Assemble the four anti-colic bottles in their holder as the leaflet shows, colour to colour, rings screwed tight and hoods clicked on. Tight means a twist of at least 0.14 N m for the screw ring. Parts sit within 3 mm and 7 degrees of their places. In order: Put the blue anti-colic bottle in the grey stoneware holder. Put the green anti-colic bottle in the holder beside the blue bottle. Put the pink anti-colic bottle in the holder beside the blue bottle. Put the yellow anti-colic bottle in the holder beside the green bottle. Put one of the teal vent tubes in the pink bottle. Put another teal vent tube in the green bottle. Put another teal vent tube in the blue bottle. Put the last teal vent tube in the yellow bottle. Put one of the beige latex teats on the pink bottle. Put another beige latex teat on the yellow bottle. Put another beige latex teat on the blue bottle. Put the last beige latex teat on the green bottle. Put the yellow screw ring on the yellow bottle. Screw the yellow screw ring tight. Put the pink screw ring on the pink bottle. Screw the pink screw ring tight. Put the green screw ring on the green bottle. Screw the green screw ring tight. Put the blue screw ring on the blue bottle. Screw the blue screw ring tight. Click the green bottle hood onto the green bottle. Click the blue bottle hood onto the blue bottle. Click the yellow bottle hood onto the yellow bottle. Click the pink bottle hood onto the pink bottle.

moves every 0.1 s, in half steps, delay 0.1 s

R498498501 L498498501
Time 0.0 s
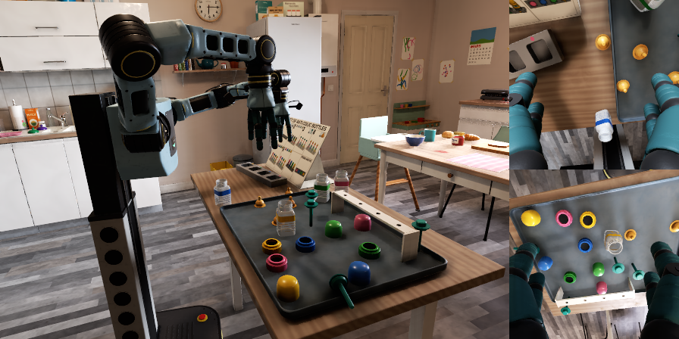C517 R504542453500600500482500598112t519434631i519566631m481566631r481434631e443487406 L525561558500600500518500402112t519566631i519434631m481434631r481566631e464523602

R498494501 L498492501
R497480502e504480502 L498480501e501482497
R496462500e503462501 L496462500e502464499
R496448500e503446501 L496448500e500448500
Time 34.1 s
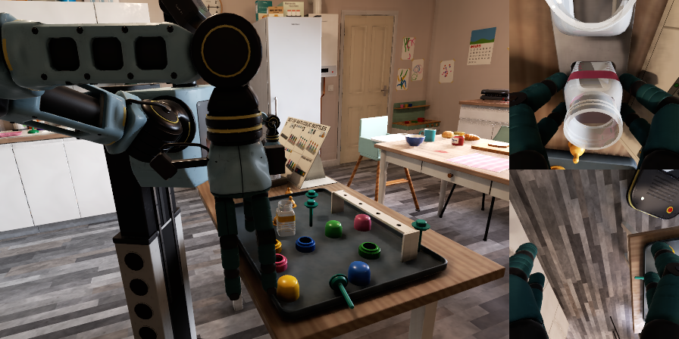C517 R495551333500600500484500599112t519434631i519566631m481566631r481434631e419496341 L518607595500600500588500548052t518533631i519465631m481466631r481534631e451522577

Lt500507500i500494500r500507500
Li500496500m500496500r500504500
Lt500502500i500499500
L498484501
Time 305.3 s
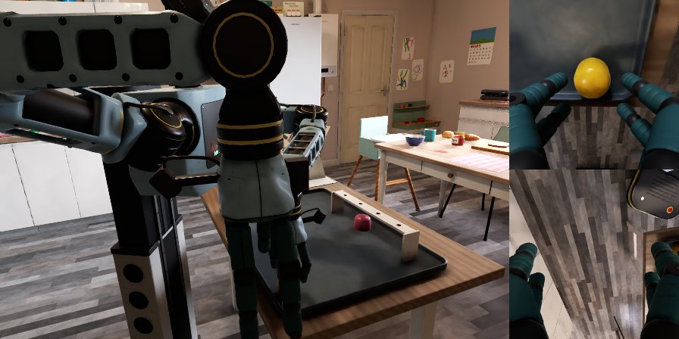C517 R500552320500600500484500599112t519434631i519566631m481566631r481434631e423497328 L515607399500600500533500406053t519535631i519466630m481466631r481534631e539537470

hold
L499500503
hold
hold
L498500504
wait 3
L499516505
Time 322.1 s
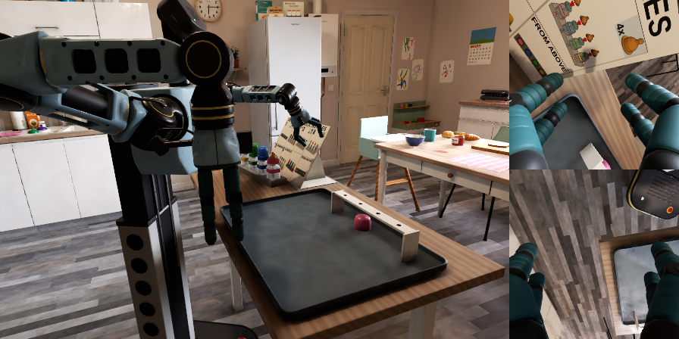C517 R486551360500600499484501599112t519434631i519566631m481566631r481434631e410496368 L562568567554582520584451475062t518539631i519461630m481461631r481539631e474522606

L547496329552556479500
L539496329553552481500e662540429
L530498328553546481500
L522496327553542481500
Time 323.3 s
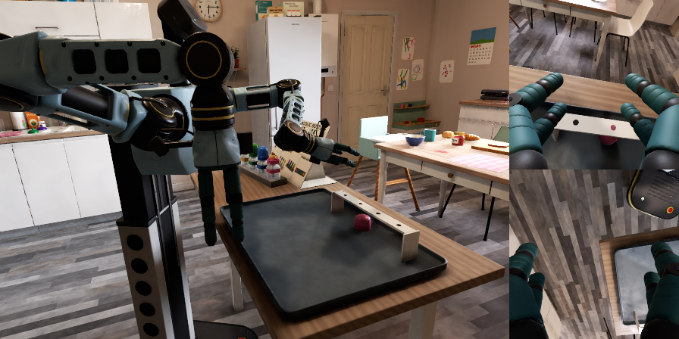C517 R486551359500600500484500599112t519434631i519566631m481566631r481434631e410496368 L570570483586539531539488408062t518539631i519461630m481461631r481539631e531518535

L481608400522508490500
L487638438517508490500
L490658471514508492500
L492662491510506494500
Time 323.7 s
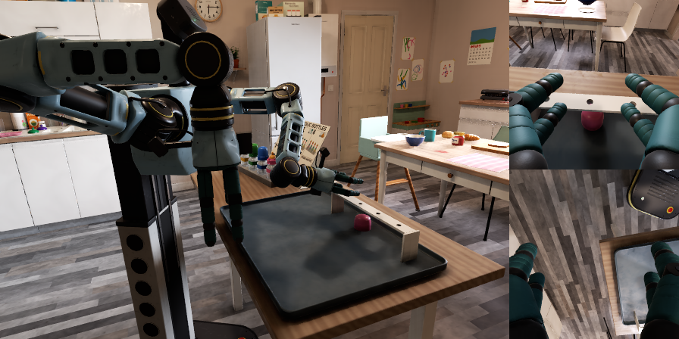C517 R486551359500600500484500599112t519434631i519566631m481566631r481434631e410496368 L568590469590529533535497406062t518539631i519461630m481461631r481539631e527528512

L492640498507506496500
L493608500503504498500
L494568501
hold
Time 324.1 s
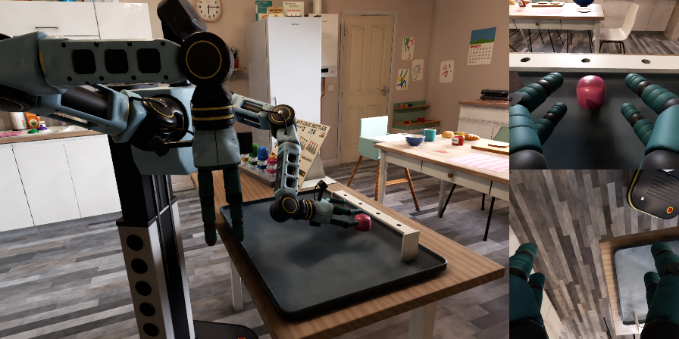C517 R486551359500600500484500599112t519434631i519566631m481566631r481434631e410496368 L568609468591524532533500406062t518539631i519461630m481461631r481539631e521542506

L496516505
hold
hold
hold
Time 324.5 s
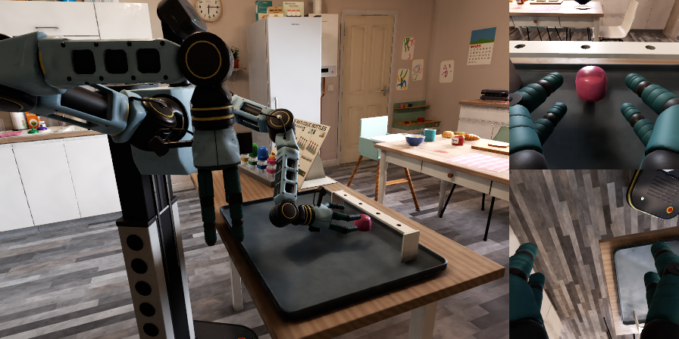C517 R486551359500600500484500599112t519434631i519566631m481566631r481434631e410496368 L567611469591525532533500406062t518539631i519461630m481461631r481539631e521543506

hold
hold
L496500505
hold
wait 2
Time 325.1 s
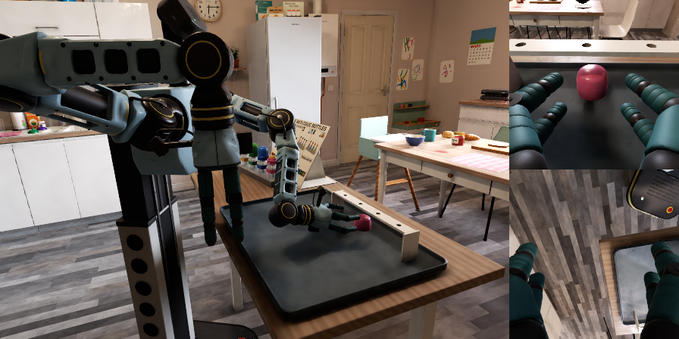C517 R486551359500600500484500599112t519434631i519566631m481566631r481434631e410496368 L567611469591526532533500406062t518539631i519461630m481461631r481539631e521543506

hold
L516504512
L533508520
L550512526
L557514527
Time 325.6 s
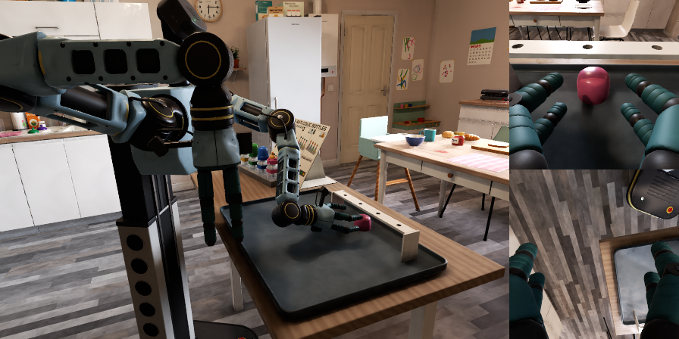C517 R486551359500600500484500599112t519434631i519566631m481566631r481434631e410496368 L571612471591526532533500406062t518539631i519461630m481461631r481539631e522544508

L555512523
L546510520
L534506515
L526504513
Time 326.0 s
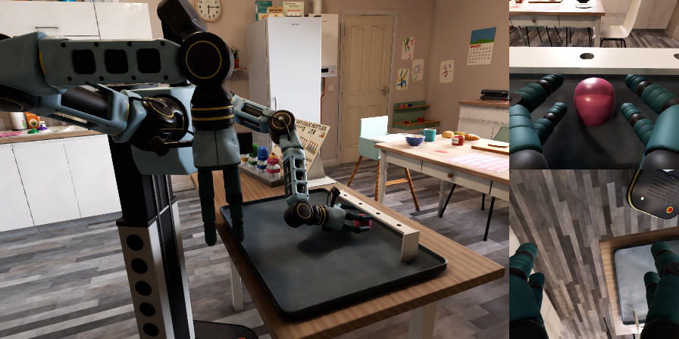C517 R486551359500600500484500599112t519434631i519566631m481566631r481434631e410496368 L580614474591526532533500406062t518539631i519461630m481461631r481539631e522545509

L517502509
hold
hold
Lt500494500i500507500m500506500r500494500
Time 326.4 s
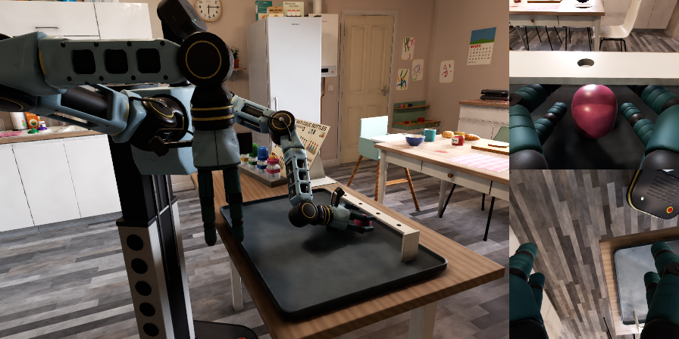C517 R486551359500600500484500599112t519434631i519566631m481566631r481434631e410496368 L582615475591526532533500406062t518539631i519461630m481461631r481539631e522545510

Lt500498500i500504500m500503500r500497500
Lt500493500i500511500m500511500r500489500
Li500505500m500505500r500495500
Lt500495500i500505500m500505500r500495500
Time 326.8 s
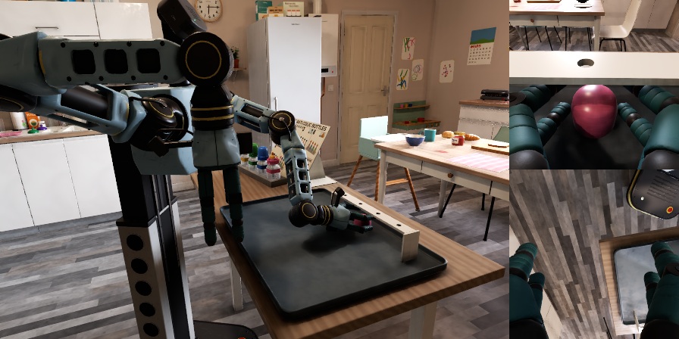C517 R486551359500600500484500599112t519434631i519566631m481566631r481434631e410496368 L582615475591526532533500406048t518533631i519469631m481468631r481532631e522545510

Lt500495500i500503500m500499500r500501500
Li500506499m500507499r500493499
Lt500492498i500514497m500516497r500483497
Lt500487497i500521494m500525494r500475494
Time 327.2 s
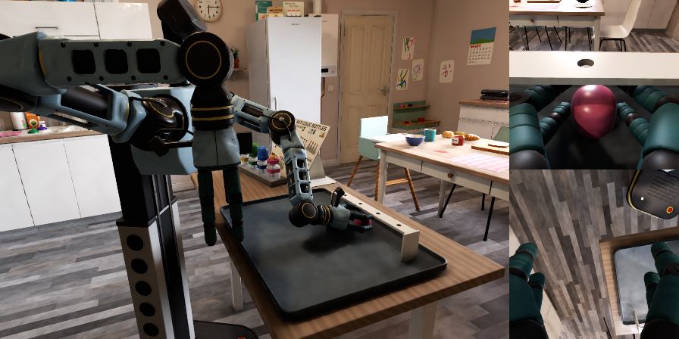C517 R486551359500600500484500599112t519434631i519566631m481566631r481434631e410496368 L582615475591526532533500406036t518527630i519475630m481468631r481531631e522545510

Lt500491498i500516496m500522495r500478495
Lt500505502i500490503m500504500r500497500
Lr500496500
Li500485504m500505500
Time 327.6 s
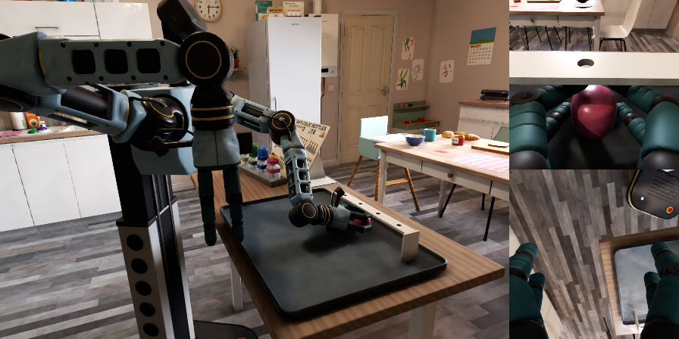C517 R486551359500600500484500599112t519434631i519566631m481566631r481434631e410496368 L582614475591526532533500406030t518525631i519479630m481468631r481532631e522545510

Lm500507500r500494499
Lr500493499
Lm500508499r500492499
Lm500509499
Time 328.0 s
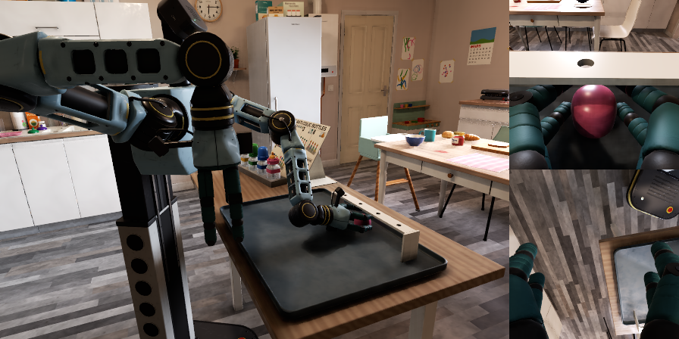C517 R486551359500600500484500599112t519434631i519566631m481566631r481434631e410496368 L582614475591526532533500406039t518527631i519473631m481468632r481532631e522545510

L487498498r500491499
L470494492m500510499r500490499
L449492483m500511498r500489498
L434494478
L428498475m500512498r500488498
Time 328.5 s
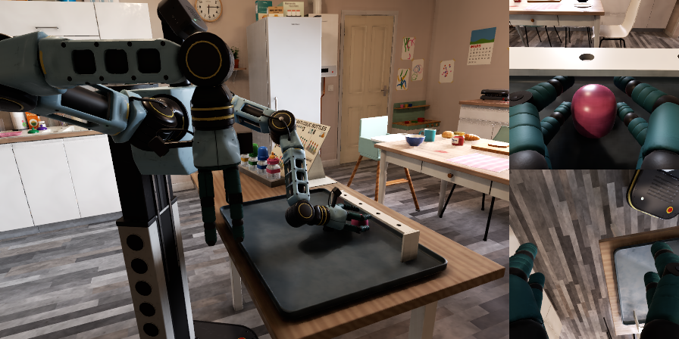C517 R486551359500600500484500599112t519434631i519566631m481566631r481434631e410496368 L577614473591526532533500406039t518527631i519472631m481469632r481532632e522545509

L430504478m500513498r500487498
L444504484m500513497
L466504490m500514497r500486498
Lr500485497
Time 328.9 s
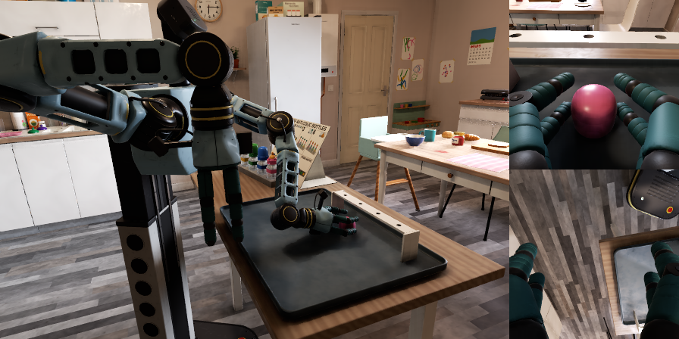C517 R486551359500600500484500599112t519434631i519566631m481566631r481434631e410496368 L567614470591526532533500406039t518527631i519472631m481469632r481531632e520546506

Lm500515497
Lr500484497
Lm500516496r500483496
Lt500507500i500493500m500510497r500489497
Lt500512500i500488500m500503498r500496498
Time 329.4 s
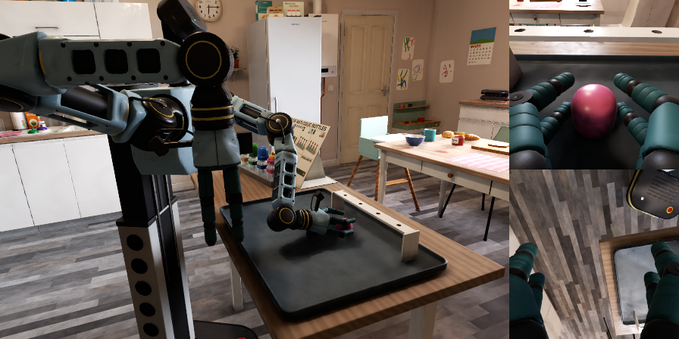C517 R486551359500600500484500599112t519434631i519566631m481566631r481434631e410496368 L566614469591526532533500406041t518529631i519471631m481469631r481531632e520546506

Lm500502498r500497498
Lm500501499r500499499
Lm500500499r500500499
Lm500499500r500501500
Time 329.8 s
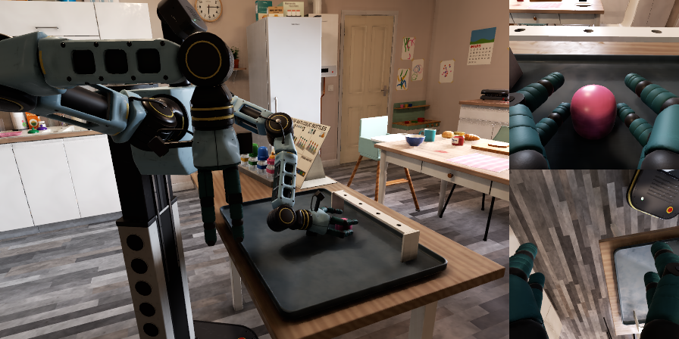C517 R486551359500600500484500599112t519434631i519566631m481566631r481434631e410496368 L566615469591526532533500406062t518539631i519461631m481466630r481533630e520546506

Lm500498500r500502500
Lm500497501r500503501
L498494504m500496501r500505501
L498474504m500495501r500505501
L499450503499500503500r500504500
L499434503496498516500
L502432503489498532500t500495500i500505500m500504500r500496500
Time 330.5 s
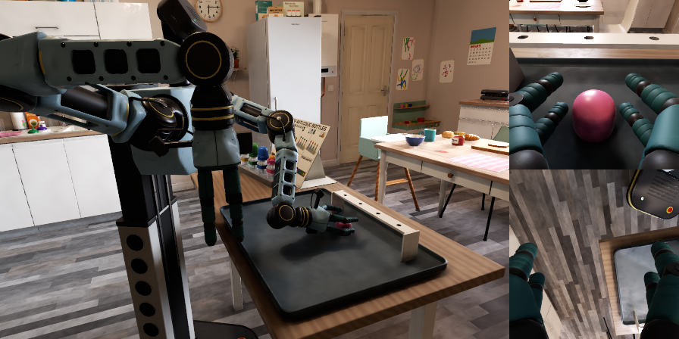C517 R486551359500600500484500599112t519434631i519566631m481566631r481434631e410496368 L566610469591527532533500406062t518539631i519461631m481461631r481538631e523541508

L502452503480498558500t500496500i500506500m500506500r500493500
L502474503471500582500t500496500i500504500m500504500r500496500
L504492502463500600500t500495499i500507499m500507499r500493499
L505500501458500610500t500489498i500515497m500514497r500486497
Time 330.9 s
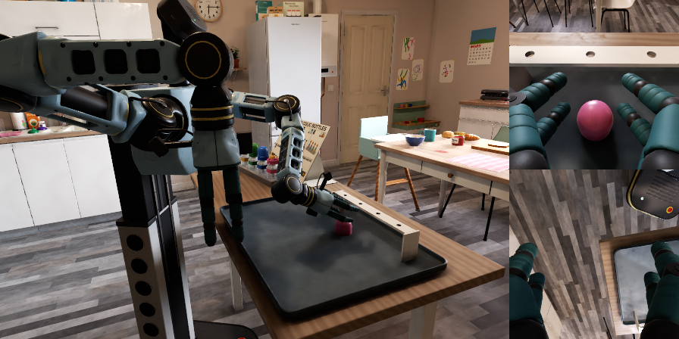C517 R486551359500600500484500599112t519434631i519566631m481566631r481434631e410497368 L566604470576559528534502406054t518535631i519465631m481466631r481534631e530530521

L507502500455500614500t501500500i500500501m500499500r500501500
L508504502454500612500t500503501i500496501
L507506500459500593500m500493501
L507506500468500572500
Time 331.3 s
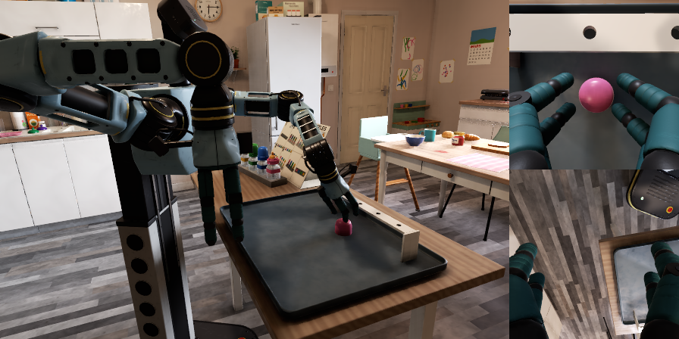C517 R486551360500600500484500599112t519434631i519566631m481566631r481434631e410496368 L566606470525596512533503406048t519533631i519469631m481468631r481532631e531531534

L503504501478500545500
hold
hold
hold
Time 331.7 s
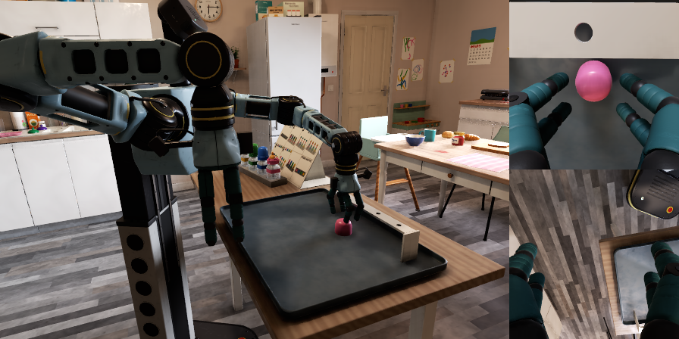C517 R486551359500600500484500599112t519434631i519566631m481566631r481434631e410496368 L566607469500600500533500406051t518534631i519467631m481466631r481534631e531534535

L499500503
hold
hold
L497518502
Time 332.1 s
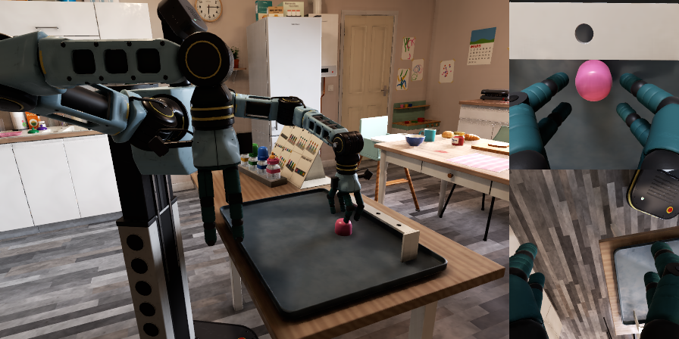C517 R486551359500600500484500599112t519434631i519566631m481566631r481434631e410496368 L566607469500600500533500406051t518534631i519466631m481466631r481534631e531534535

L494536501501500497500
L494550501
L497552502
L498546504
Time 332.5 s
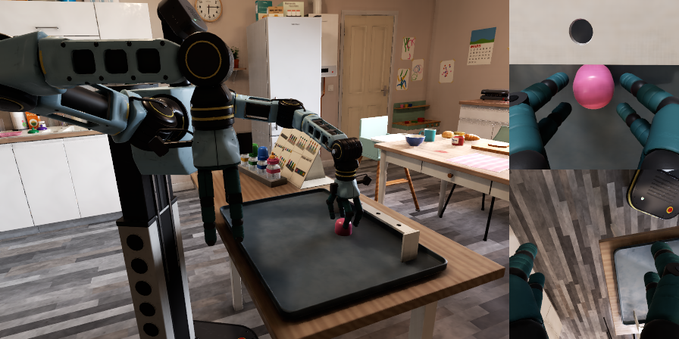C517 R486551359500600500484500599112t519434631i519566631m481566631r481434631e410496368 L565614469500600500533500406051t518534631i519466631m481466631r481534631e531537534

L499536503500500500500
hold
L498510501
hold
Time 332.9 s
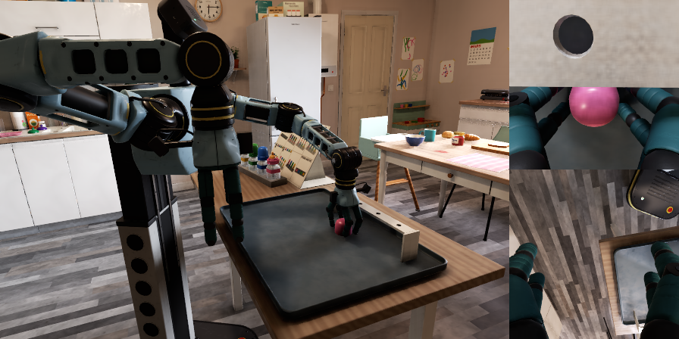C517 R486551359500600500484500599112t519434631i519566631m481566631r481434631e410496368 L565618469500600500533500406051t518534631i519466631m481466631r481534631e530540533

Lt500494500i500506500m500506500r500494500
Lt500488500i500512500m500512500r500488500
Lt500488500i500512500m500512500r500488500
Lt500489500i500512500m500512500r500488500
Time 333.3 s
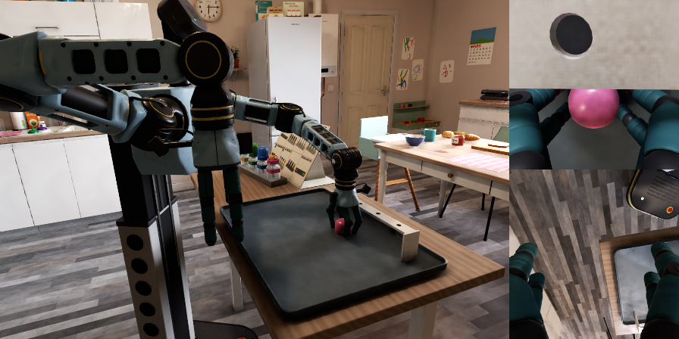C517 R486551359500600500484500599112t519434631i519566631m481566631r481434631e410496368 L565619469500600500533500406035t518525632i519474632m481473631r481526631e530540533

Lt500496498i500506498m500507498r500494498
Lt500488495i500519493m500519493r500482494
Lt500481491i500530486m500531486r500471487
Lt500480492i500532486m500532486r500469487
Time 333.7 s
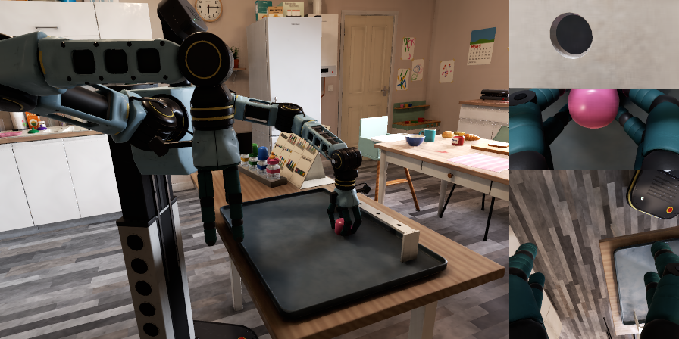C517 R486551359500600500484500599112t519434631i519566631m481566631r481434631e410496368 L565619469500600500533500406031t519523630i519476631m481475631r481525631e530540533

Li500530486r500470486
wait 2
L498472504r500470487
L495442512500498500500
L485414539500490500500
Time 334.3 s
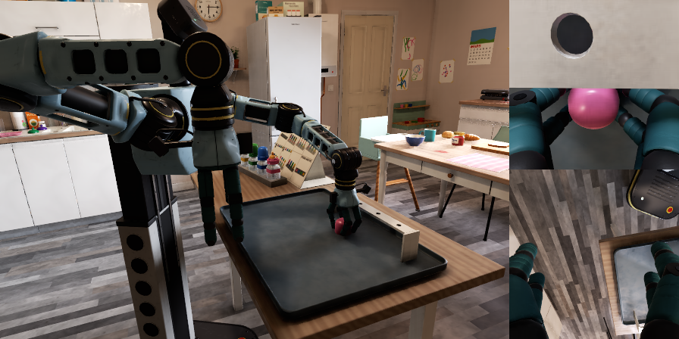C517 R486551359500600500484500599112t519434631i519566631m481566631r481434631e410496368 L565617469500600500533500406031t519523630i519476631m481476631r481524631e530538534

L470402573500482500500
L457408608500474500500
L447422635501470502500
L441442652501464502500
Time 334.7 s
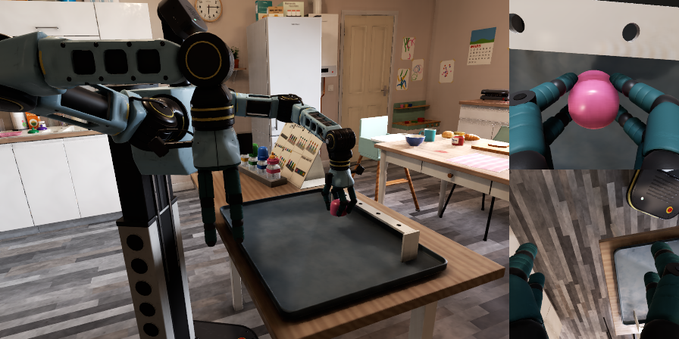C517 R486551359500600500484500599112t519434631i519566631m481566631r481434631e410496368 L561602481501600500543499410030t519523630i519476631m481476631r481524631e530530553

L437454659501462502500
L434462661502458503500
L434462661500456504500
L434464661500454504500
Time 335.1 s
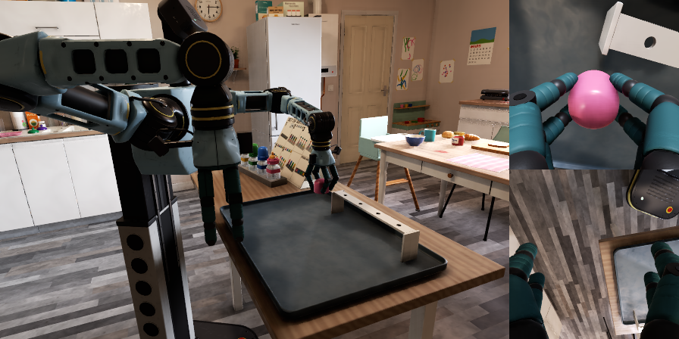C517 R486551360500600500484500599112t519434631i519566631m481566631r481434631e410497368 L552594506502600500561499421030t519523630i519476631m481476631r481524631e519526579

L434464661502452503500
L434466661502452503500
L434466661502452503500
L436466660502452503500
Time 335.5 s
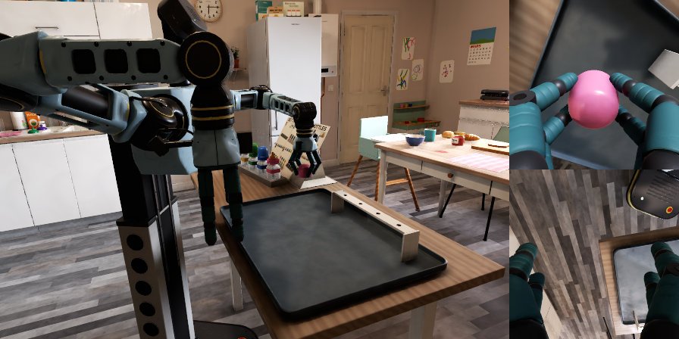C517 R486551360500600500484500599112t519434631i519566631m481566631r481434631e410497368 L542588532501600499580499440030t519523630i519476631m481476631r481524631e496525598

L436464660502452503500
L436464660502454503500e329510537
L434464661501456502500
L433466659501460502500
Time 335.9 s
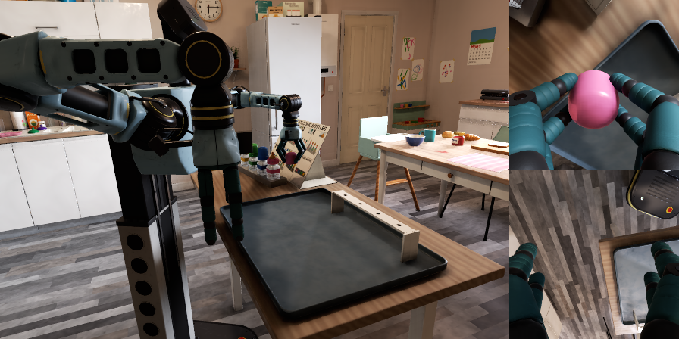C517 R486551360500600500484500599112t519434631i519566631m481566631r481434631e410497368 L532582559501600499593499463030t519523630i519476631m481476631r481524631e468526607

L435468658501462502500
L438472652502468503500e384512484
L443480637502472503500e406516481
L457502601
